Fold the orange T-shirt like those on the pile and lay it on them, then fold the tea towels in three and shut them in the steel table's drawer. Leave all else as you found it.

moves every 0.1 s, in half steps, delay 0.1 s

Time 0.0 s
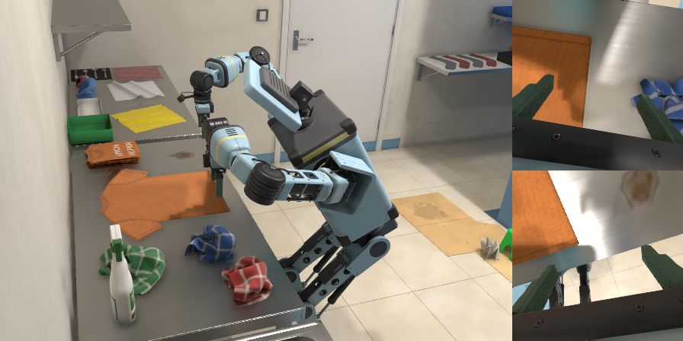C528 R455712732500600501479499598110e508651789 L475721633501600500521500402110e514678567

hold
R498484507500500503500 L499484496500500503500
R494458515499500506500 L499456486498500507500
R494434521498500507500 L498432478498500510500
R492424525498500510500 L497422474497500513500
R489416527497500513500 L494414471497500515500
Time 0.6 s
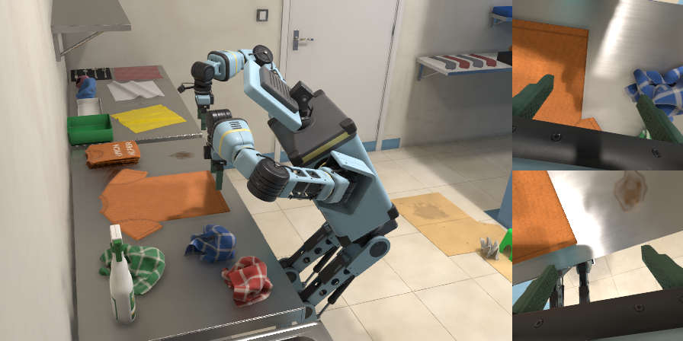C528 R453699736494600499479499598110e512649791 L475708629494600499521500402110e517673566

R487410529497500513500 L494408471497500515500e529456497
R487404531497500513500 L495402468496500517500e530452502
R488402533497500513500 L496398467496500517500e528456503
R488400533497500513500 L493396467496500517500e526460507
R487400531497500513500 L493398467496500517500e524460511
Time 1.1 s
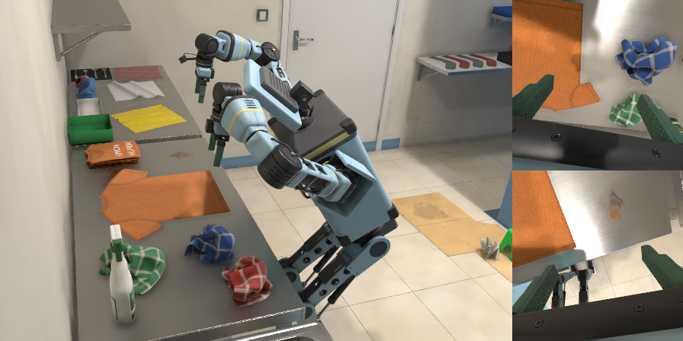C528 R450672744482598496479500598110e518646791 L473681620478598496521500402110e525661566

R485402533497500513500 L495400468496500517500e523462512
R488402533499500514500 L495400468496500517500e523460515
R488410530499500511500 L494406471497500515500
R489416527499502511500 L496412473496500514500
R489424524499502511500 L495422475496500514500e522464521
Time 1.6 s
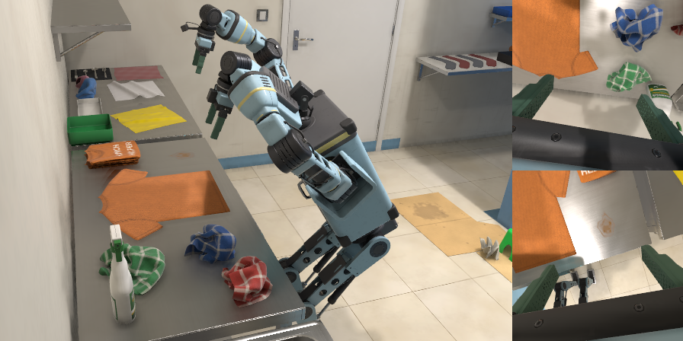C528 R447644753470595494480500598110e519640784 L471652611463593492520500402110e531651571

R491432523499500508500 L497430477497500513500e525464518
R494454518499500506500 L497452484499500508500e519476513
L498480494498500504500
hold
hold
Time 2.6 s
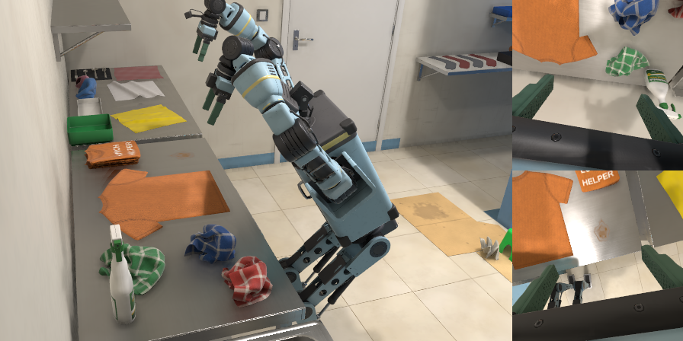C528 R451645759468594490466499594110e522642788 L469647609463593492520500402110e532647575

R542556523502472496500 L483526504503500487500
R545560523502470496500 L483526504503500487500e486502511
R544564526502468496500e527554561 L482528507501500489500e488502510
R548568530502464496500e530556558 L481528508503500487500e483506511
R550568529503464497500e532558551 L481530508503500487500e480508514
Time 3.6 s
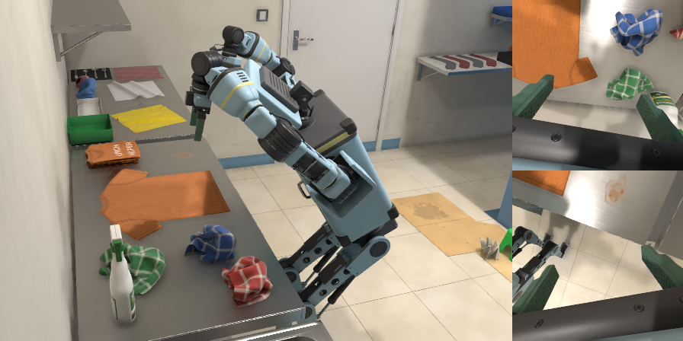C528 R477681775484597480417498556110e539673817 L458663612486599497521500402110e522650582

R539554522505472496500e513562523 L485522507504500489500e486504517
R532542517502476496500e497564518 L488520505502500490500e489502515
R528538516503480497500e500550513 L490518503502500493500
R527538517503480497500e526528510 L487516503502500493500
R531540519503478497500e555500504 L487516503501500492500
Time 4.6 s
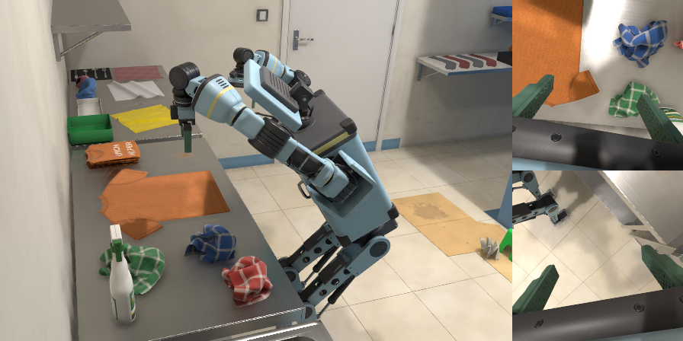C528 R492702785495598479403500523110e558684821 L452672614500600500521500402110e516653590

L500500500
R500500500
B501499501
B506494503
B513487506
B521480509
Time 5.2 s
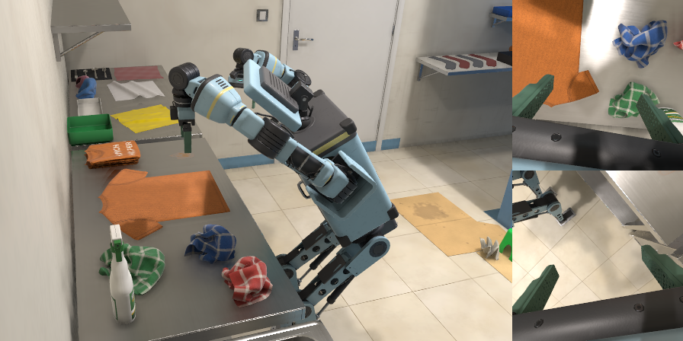C528 R490701785495598480402499522110e553684823 L452672614500600500522500402110e514652591

B527474513
B532470515
B534468516
B534469515
B532470515
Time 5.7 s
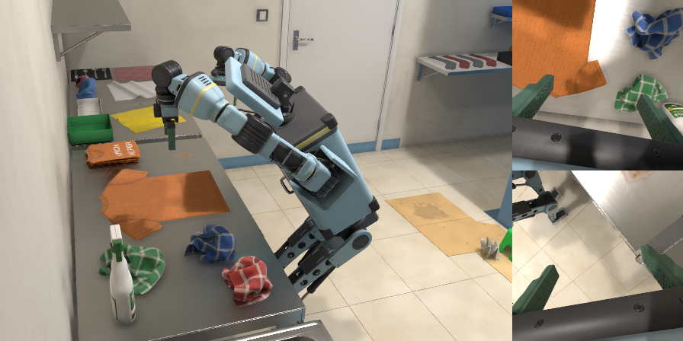C528 R463702792496598479401500516110e525684833 L434672620500600500527500404110e499652599

L500500500 B528474513
B522479511
B516485508
B508492504
hold
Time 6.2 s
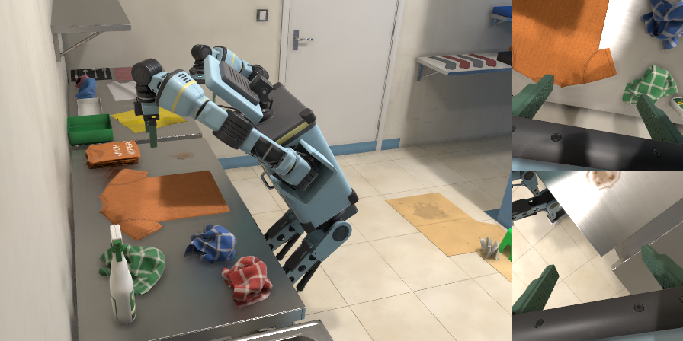C528 R446702796497598479401500513110e507684838 L423672622500600500531500405110e489652604

hold
hold
hold
hold
hold
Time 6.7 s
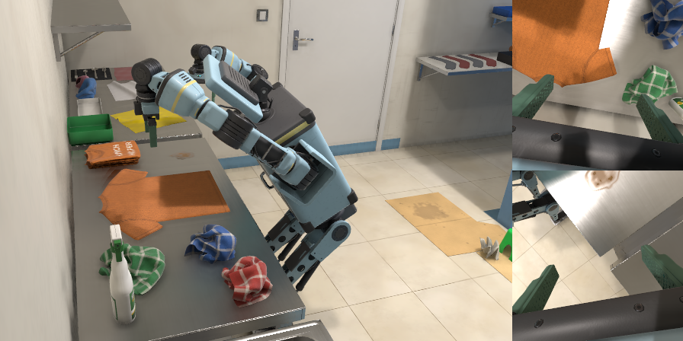C528 R446702796497598479401500513110e508684838 L423672622500600500531500405110e489652604

hold
hold
R499502498
R495502497499502498500
R492504494e488506502
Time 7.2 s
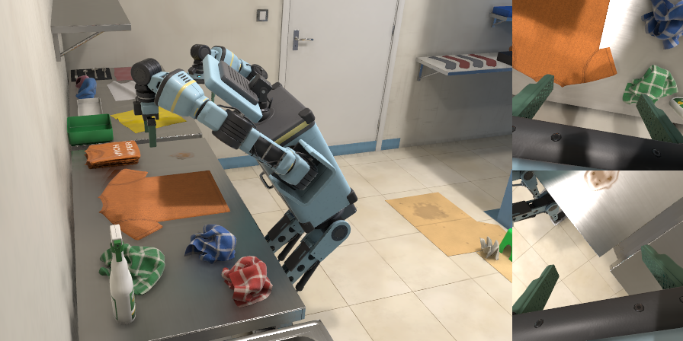C528 R446702795498598479401500514110e507684838 L423672622500600500531500405110e489652604

R490508490496504498500e484514503
R484510487495506497500e480516504
R482512484493508495500e471518503
R478514479493508495500e466522502
R476516473493510495500e462524500
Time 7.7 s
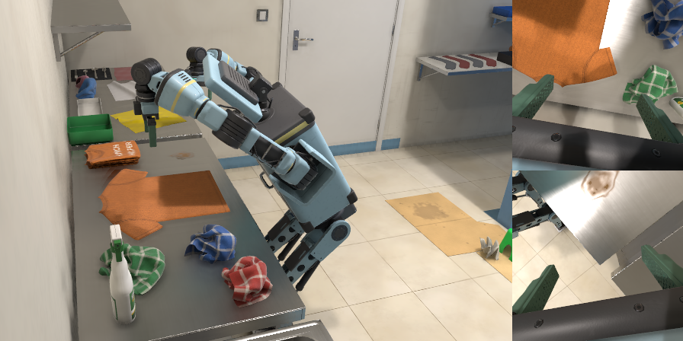C528 R441705792499597474402504519110e500689839 L423672622500600500531500405110e489652604

R472518469492510494500e455526498
R470518463491510492500e451528497
R467518457490512490500e442532493
R468518451491514489500e440532490
R467520444493514488500
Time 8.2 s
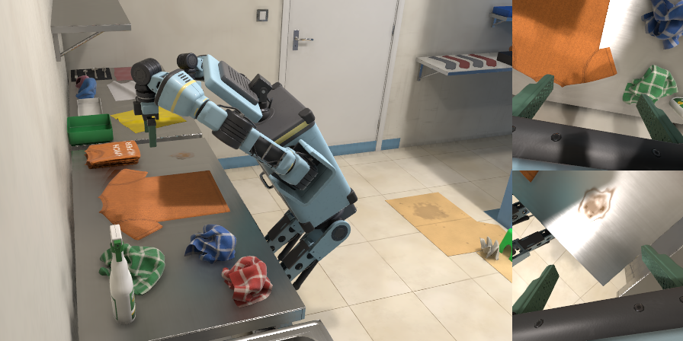C528 R433710781504594466405514529110e486697837 L423672622500600500531500405110e489652604

R468520439493512488500
R467518431493512485500
R469516424495514484500
R473516419497514484500e426524463
R477514412499514486500e428516456
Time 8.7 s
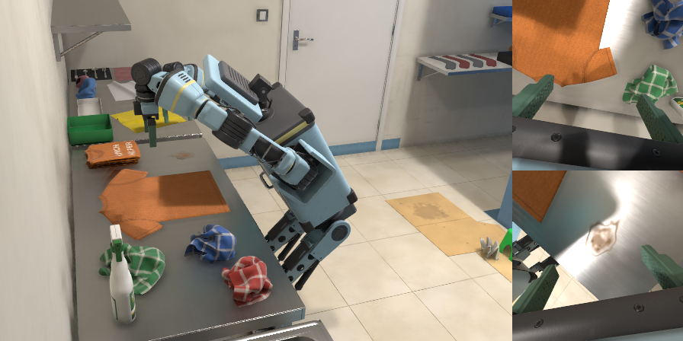C528 R424715762512591460413529539110e465704829 L423672622500600500531500405110e489652604

R481510404500514484500e423516447
R486510401502514483500e426512442
R492508395504514483500
R499508392506514485500
R507506391509512485500
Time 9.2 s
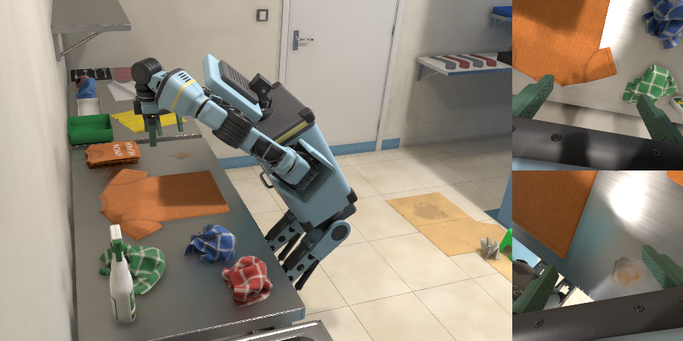C528 R421717734521589460424541551110e445708811 L423672622500600500531500405110e489652604

R514502391510512487500
R521502390511514488500e446488415
R528502389512514490500
R535502394515514493500
R542502396516514495500
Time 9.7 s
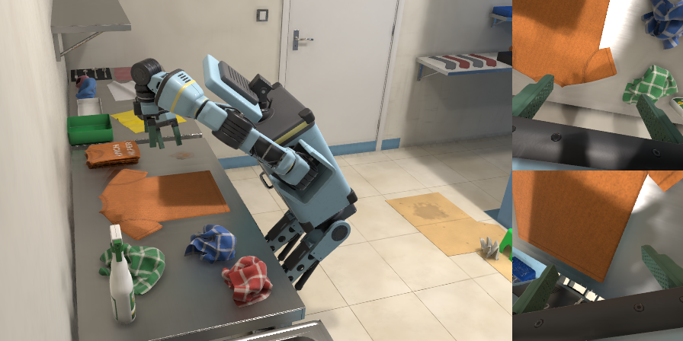C528 R427718704527591468436541565110e430705786 L423672622500600500531500405110e489652604

R547502399517514496500
R554504404517514499500
R557506409516514500500
R559508418515514503500
R562510424517514504500
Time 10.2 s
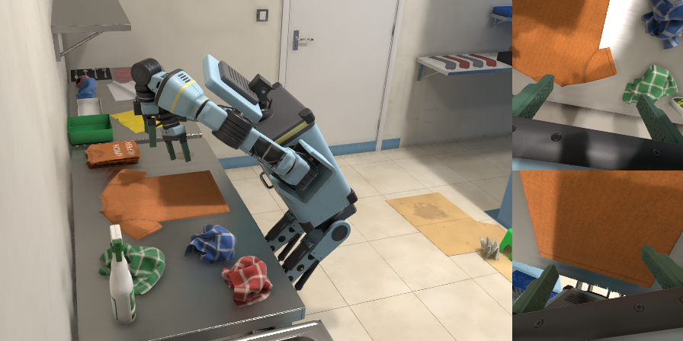C528 R441719679524595480446530579110e425699759 L423672622500600500531500405110e489652604

R564510430515516506500
R562512436514514507500
R560514443512514508500
R559516449510514510500e518470431
R557516456510512510500e522474433
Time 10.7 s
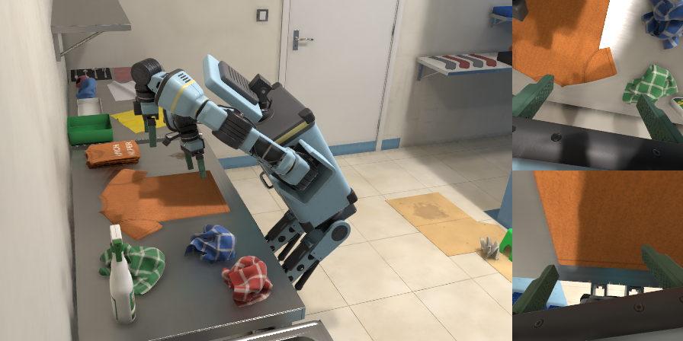C528 R458723662516598490457516589110e428692736 L423672622500600500531500405110e489653604

R555516463510510510500e523480437
R550516467508510509500
R546516470506510511500
R542516476505510509500
R536514481504508507500
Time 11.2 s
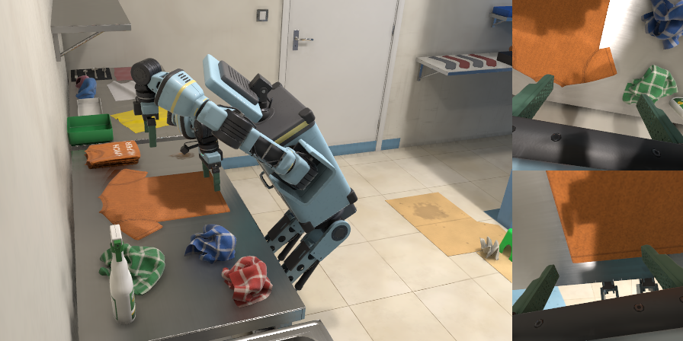C528 R471727653506600497465505593110e435688721 L423672622500600500531500405110e489652604

R531514485504506507500
R525512487504506507500
R521508491502504506500
R513506494501504504500
R507504496
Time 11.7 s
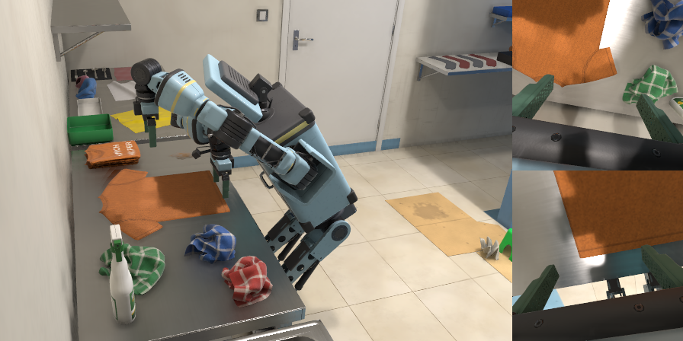C528 R478730650500600500470500595110e439686714 L423672622500600500531500405110e489652604

R504502499
hold
hold
hold
R500504497500500500460 L498526494500500500460
R500510497500500500460 L494552489500500500460
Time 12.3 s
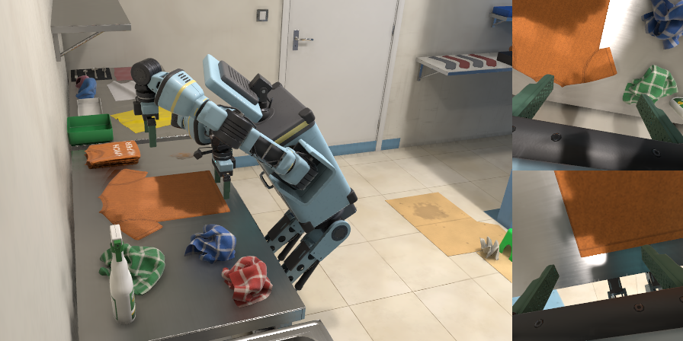C528 R478731649500600500470500595110e439686713 L423672622500600500531500405110e489653603

R500514497500500500460 L492568484500500500460
R500512497500500500460 L490574482500500500460
R502514496500500500460 L490584482500500500468
R502516496500500500472 L490588482
R500516497 L489592480e502538465
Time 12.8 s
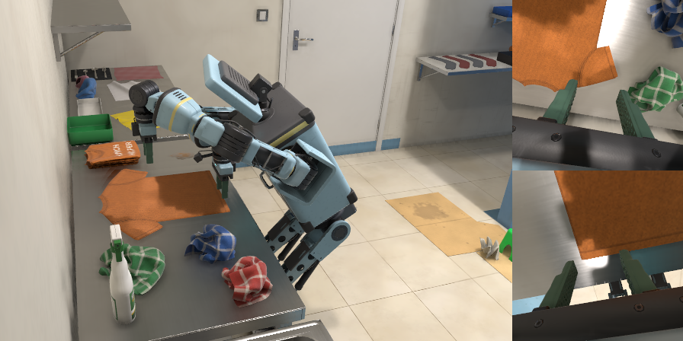C528 R479734648500600500470500595043e439688713 L421693618500600499531499405042e490663591

R500516497 L488594479e503536469
R502516496 L488596479e500540472
R502516496 L489594480e498544473
R500516497 L489594480e497542477
R500516497 L489590480e498538481
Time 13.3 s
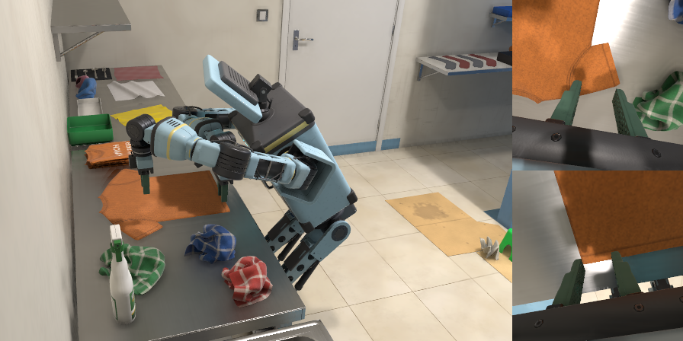C528 R479739647500600500470500595036e439690712 L418719613500600499531499405042e489674584

R500516497 L490586482e497538484
R503514497 L492578484e497536487
R503512497 L491568486501502502500e497530490
R502510499 L493558488e496526493
R499506498 L496536493500500500500e495520497
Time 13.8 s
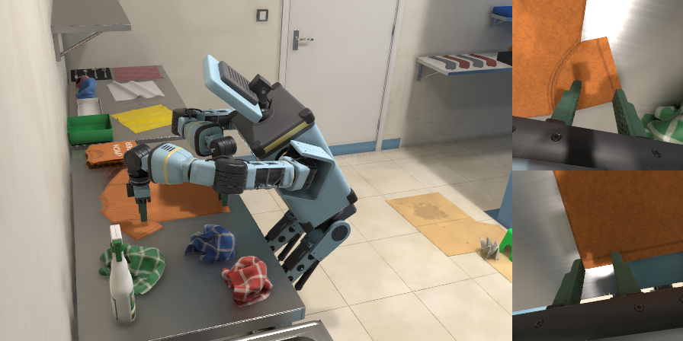C528 R479743647500600500470500595036e439692711 L416740608500600500530500405042e488683581

Le499508498
L500498500
hold
hold
hold
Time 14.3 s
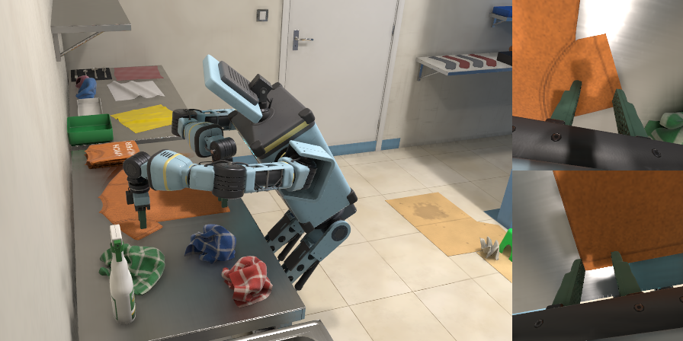C528 R479743647500600500470500595036e439693711 L416743607500600500530500405042e488684581

R500510500 L499510498
R500518503 L500518497
R500522503 L501524494
R498520501 L500520497
R500512500 L502514499
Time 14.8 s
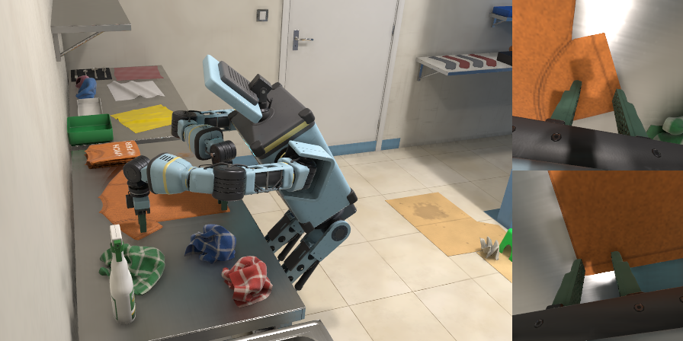C528 R479747647500600500470500595036e439695711 L416747607500600500530500405042e488686580

R500504500
Re502494499 L500500500
hold
hold
L500500500
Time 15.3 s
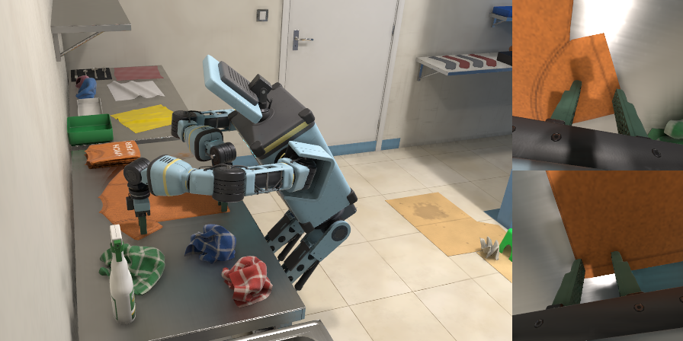C528 R479748647500600500470500595036e439694711 L416748607500600500530500405042e488686580

R500502500 L500504500
R500504500 L500506500
R500506500 L500506500
R500506500 L500506500
R500508500 L500508500
L500508500
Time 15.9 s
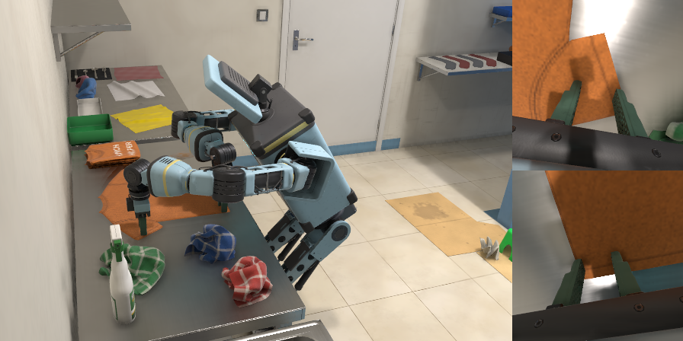C528 R479749647500600500470500595036e439695711 L416749607500600500530500405042e488687580

R500506500 L500506500
L500508500
hold
L500508500502500499500
hold
R500504500
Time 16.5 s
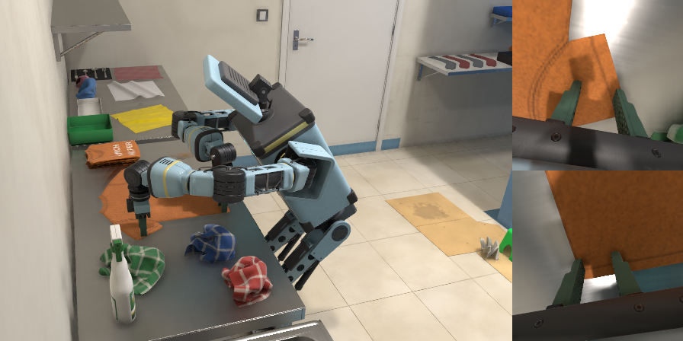C528 R479749647500600500470500595036e439695711 L416750607500600500530500405042e488687580

hold
hold
R500506500
L500506500
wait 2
R498506501500500500492 L498508501500500500490
R498506504 L498508504500500500490
R497504505502500499490 L498508507500500500490
R497506505 L498508507502500499494
R497506505500500500494 L498506507502500499490
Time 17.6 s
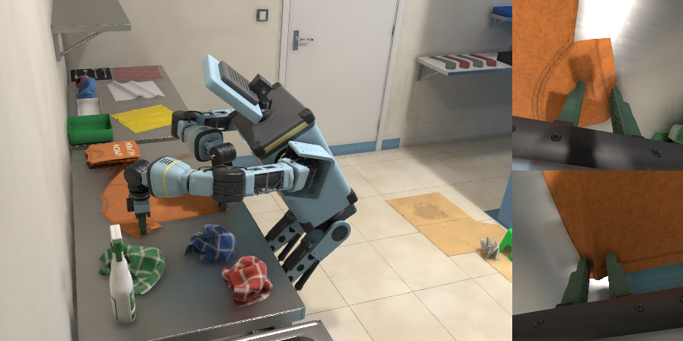C528 R479749648500600500470500595022e438695712 L416750608500600500530500405027e487687581

R498506507 L498508507500500500492
R497506505500500500494 L498508507500500500490
R497506505 L498508507
R497506505500500500496 L498508507502500499495
R496506508 L496506508
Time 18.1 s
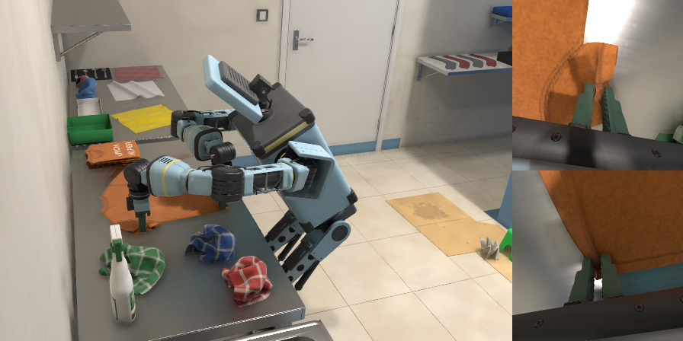C528 R478748649500600500470500595005e437695713 L415750610500600500530500405006e486687581

R496506508 L496508508500500500495
R497506505 L498508507
R498506504 L498508504
hold
R497506503
L498508501
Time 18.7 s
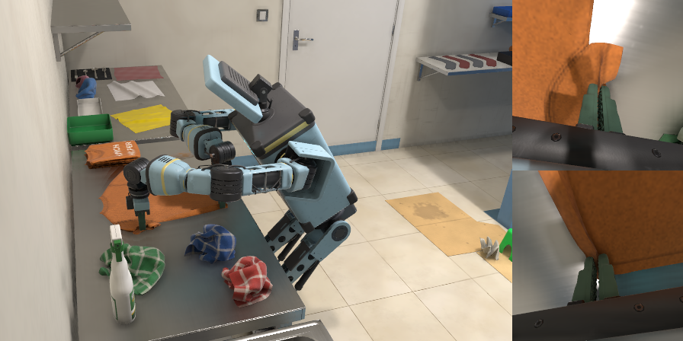C528 R478748651500600500470500595005e437695714 L415750611500600500530500405003e485687582

hold
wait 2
R498502501496500498500 L498494504497500500500
R497498503492500496500 L498482507494500502500
R497496503488500495500 L498474510490500503500
R498494504486500496500 L498470510490500503500
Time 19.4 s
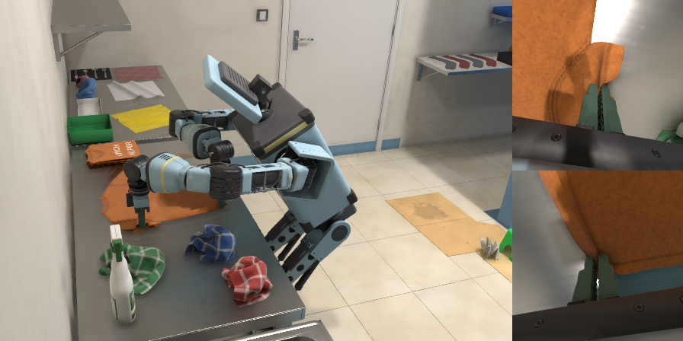C528 R478748651502600494470506595005e435696717 L414747612499600496530496405003e485685583

R499492506487500497500 L497472515490500503500
R498492504489500496500 L494474521490500503500
R498492504488500495500 L493474524488502502500
R498492507486500496500 L492474522488502502500
R498494510487500497500 L492478528490500503500
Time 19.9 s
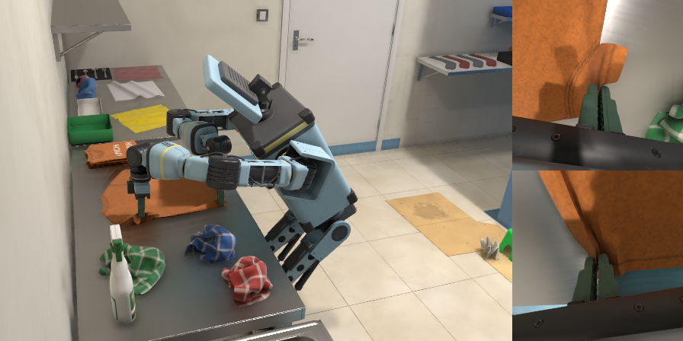C528 R477746652506598482470518594005e431698724 L413739617496599486530487405003e482680589

R498494510489500496500 L491480533491500502500
R496494508488500495500 L489482534491502502500
R496494508488500495500 L488482536490502503500
R496494511489500496500 L489486537490500503500
R496494511487500497500 L488490539490500503500e483482542
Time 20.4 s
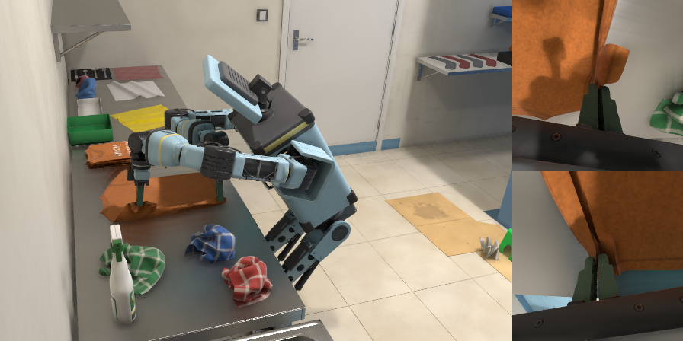C528 R476744655509595472471530591005e428701733 L410734627493597477529480407003e478676598

R496496511486500496500 L486492540490502503500e480488545
R496496511488500495500 L487492541490502503500e481492544
R496498511489500496500 L489498540490502503500
R498498510487500497500 L488500539490502503500
R497498513486500496500 L486502540491502502500
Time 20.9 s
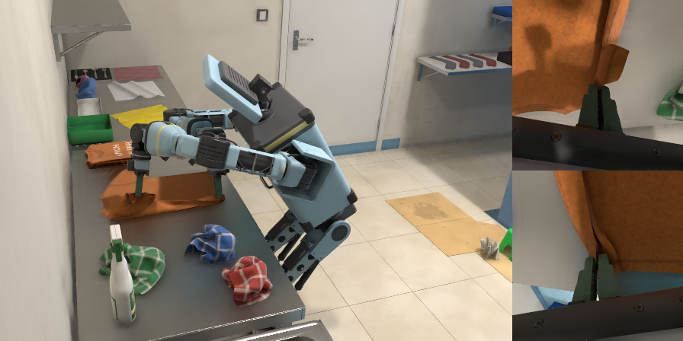C528 R476743658512591460472541587005e426704742 L406733638490594468529472408003e473674610

R496498511489500496500 L488502539491502502500
R497500505493500498500 L493502524
hold
R502500499 L500500500500500500500
L500500500
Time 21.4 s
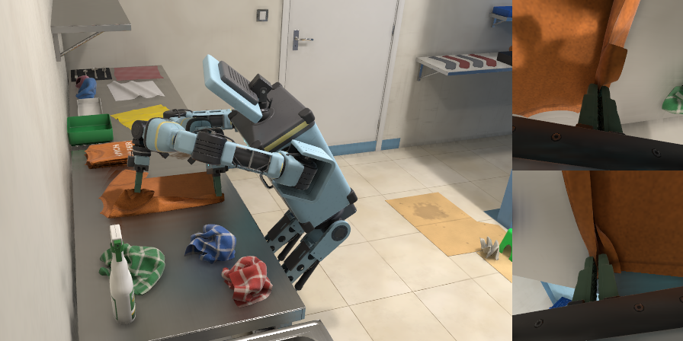C528 R475743659514588455473547584005e425707746 L404733643489593464528469409003e471674616

hold
hold
hold
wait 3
R498500504496500498500 L496504514494500502500
R496498508491500495500 L490508529490500503500
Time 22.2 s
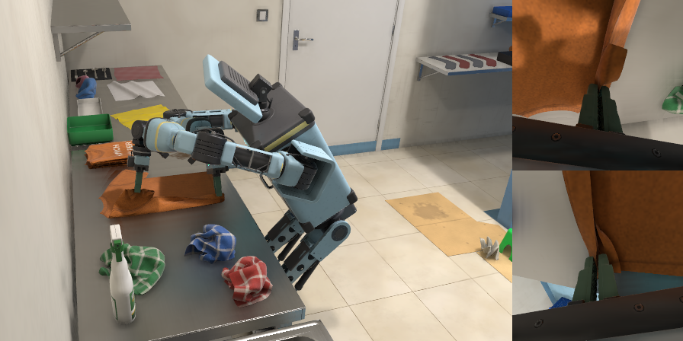C528 R475743659514588455473547584005e425707747 L404733643489593464528468410003e471675617

R496498511488498495500 L489510537488502502500
R498498510486498496500 L488510536488502502500
R499502508486500496500e501514533 L490516529488502502500
R498504507489500496500 L492520525490502503500
R498504507489500496500 L493522524490504503500
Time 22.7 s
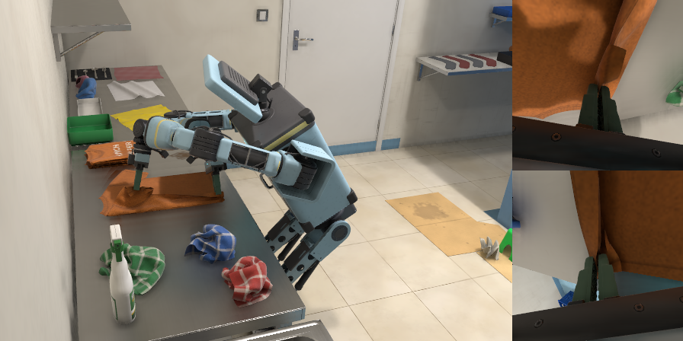C528 R474743662518582445475558578005e425712756 L402737652487588455528460413003e467678629

R499504506486500496500 L494522521490504503500
R498506504486500496500 L496526517490502503500
R500506503489500496500 L496526511490502503500e490530516
R500506503489500496500 L496528508491502502500e489538509
R498506501489500496500 L497526505491502502500e491536508
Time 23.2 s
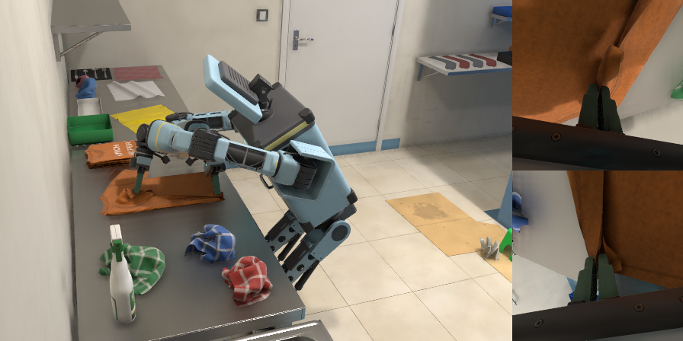C528 R474744663521575437477567571005e426718764 L400743657483583447527452416003e465684634

R498504501492500496500 L498516504
L500506503497502500500
hold
hold
L500500500
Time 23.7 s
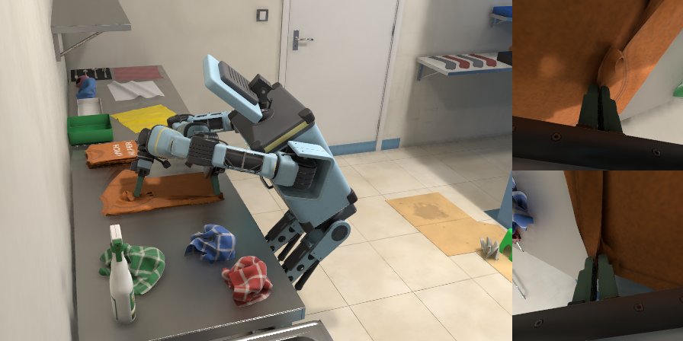C528 R474745663522571433478570568005e426720766 L400746657482581445526450418003e464687635

hold
Le499508496
Le495520494
Le494526492
R500502503 L498500504
R499502506 L496500508
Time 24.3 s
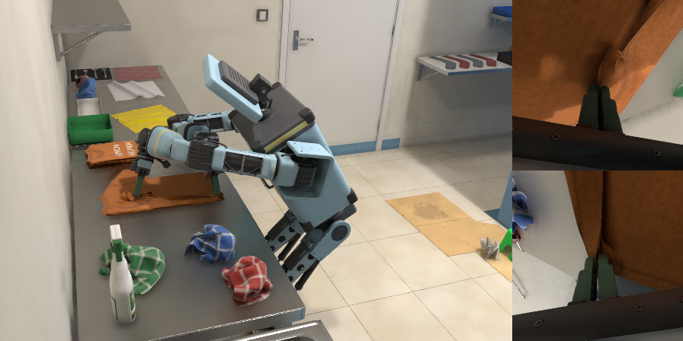C528 R474745663522571433478570568005e427720767 L400746657482581445526450418003e464691634

R499500508 L497500513
R498500510498502501500 L497500513501500502500
R498500507 L498500510
hold
hold
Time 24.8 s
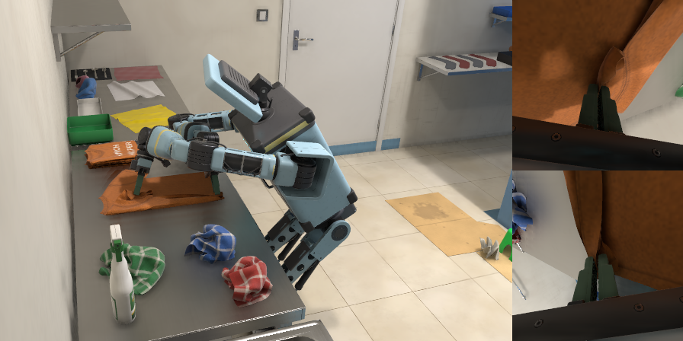C528 R474745665521571432479571567005e427720769 L399746660481581445526450417003e464691637

R500500500500500500520 L499500498500500500522
R500498500 L499498498
R499496498
R499498498 L500496500
R499498498502498499500 L500496500
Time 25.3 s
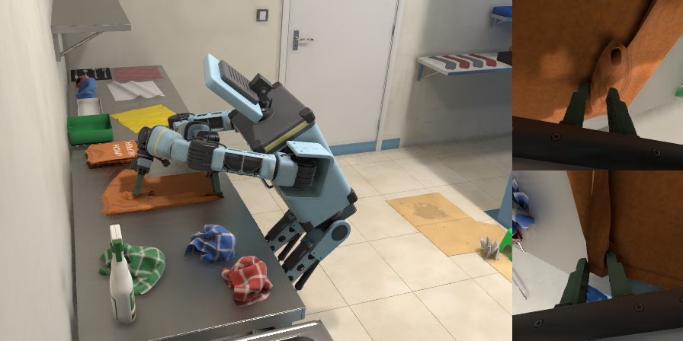C528 R474744665521570432479571567024e427720768 L399746660481582445526450417025e464691637

R499496498 L500496500
R499494498
Re497498500 L500498500e497518497
Le497534490
Le495536494
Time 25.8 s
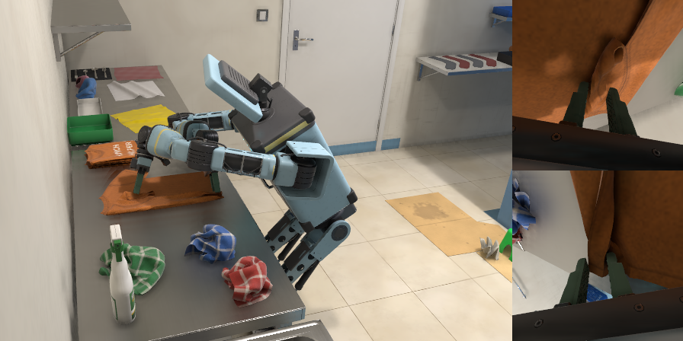C528 R473743665522571433479571567025e426719768 L399745660481582445526450417025e463694636

Le498534494
Le497540497
R500502503500500500505 L498500501499500498505e500538503
R496496514 L495496512
R490494529 L493494526
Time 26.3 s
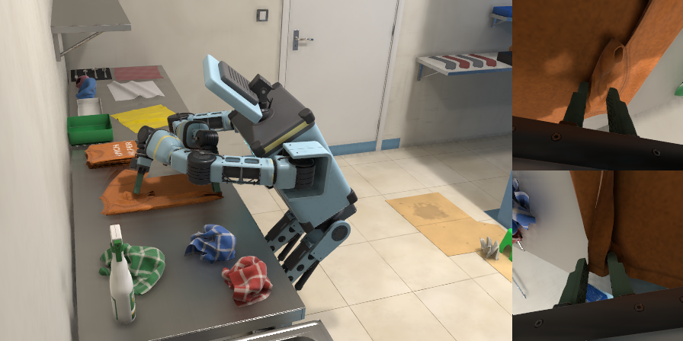C528 R473743665522571433478571567030e427719770 L399745660482582445526450417030e463702637

R489492537 L493494524
R489492537 L498498510
R492494522
hold
hold
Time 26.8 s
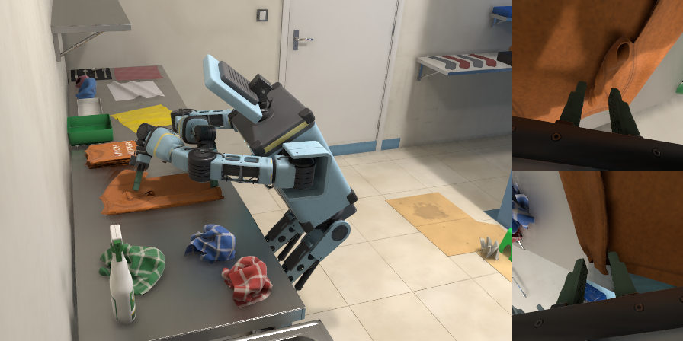C528 R471741673522571433478571567030e428718778 L398744664482581445526450418030e463702640

hold
hold
hold
R502498499511500504520 L502496496510500502520
R502494496522500508500 L504490492521500504500e501486450
R502492493528500508500 L505488488524498504500e502478446
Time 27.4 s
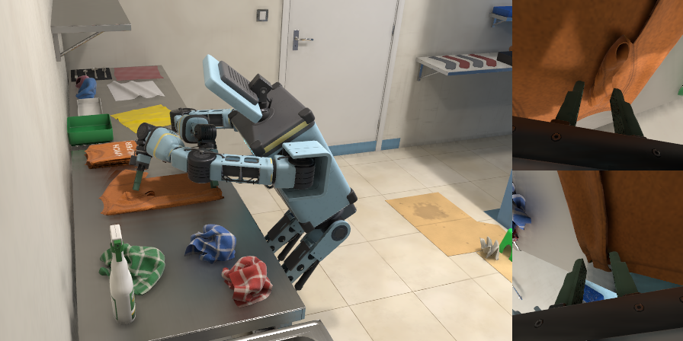C528 R471740672519578441476562574050e427714773 L398743663480586453527459413050e463700635

R502494493528500508500 L507488489523498502500e507476448
R502492496526502510500 L506488492523500502500e505478452
R502492496526502510500 L505488491524500501500e508482450
R502492496528500508500 L505488491525498503500e508488452
R502492496528500508500 L505486491524498504500
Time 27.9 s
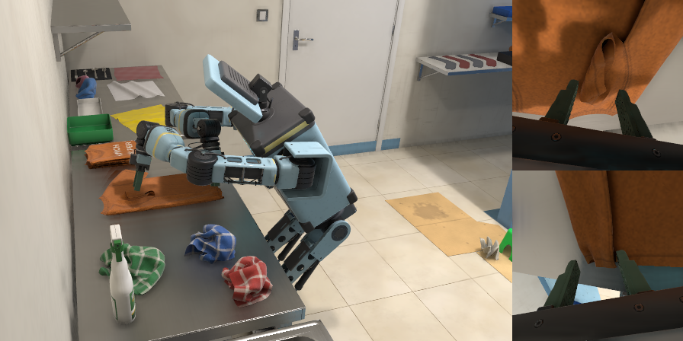C528 R471739671513591460473542587050e424702757 L400740660479593470529477407050e464695622

R502490496525500508500 L505486491523498502500
R502492496525500508500 L506490492524500501500
R502502496528500508500 L504500492525500505500
R502512496529500510500 L502510490528500508500
R500516497530500512500 L502516490528500508500
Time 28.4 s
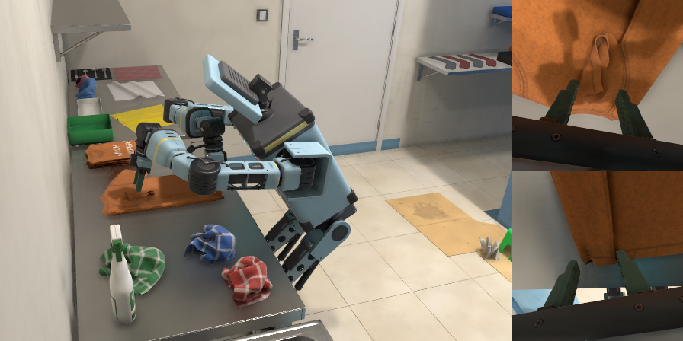C528 R472739670504599487470514594050e427692742 L401739658474596495530503405050e468699608

R500516497529500510500e517476445 L502516493528500508500
R502514499530500509500e521478441 L502516493528500508500
R502514499530500509500e523482443 L502514493528500508500
R502514496529500510500 L502516493528500508500
R500512497526500510500 L499512496525500508500
